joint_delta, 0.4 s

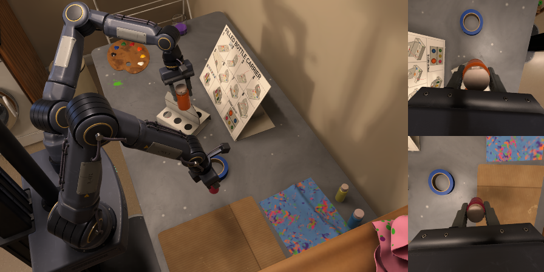R joints -41 36 -42 114 9 24 -8, 464 -158 224, 26 3 -96, 10 -99 -1, 32. L joints 40 48 66 92 -50 74 -55, 495 185 284, 0 -26 -97, -100 0 0, 47. Torso joints 590. Base. Camera 280 -721 1250, 18 58 -80, 92 -39 -8

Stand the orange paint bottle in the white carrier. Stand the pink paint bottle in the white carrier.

R497504497494498507503497 L500501500498500501499497 B563493593
